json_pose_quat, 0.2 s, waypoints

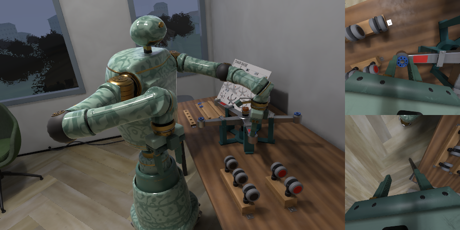R 371 -442 299, 0 0 -100, 42 91 0, 63. L 549 9 187, -17 -2 -99, -8 100 0, 28. Base. Camera 684 -954 737, -44 80 -41, 90 42 -13
{"right": {"position": [0.371, -0.442, 0.299], "rotation": [0.001, -0.215, -0.977, -0.002], "gripper": 0.063}, "left": {"position": [0.549, 0.009, 0.187], "rotation": [0.084, 0.042, -0.996, 0.005], "gripper": 0.028}, "base": [0.000, 0.000, 0.000]}

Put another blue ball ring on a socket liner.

{"left": {"position": [0.549, 0.010, 0.187], "gripper": 0.018}}
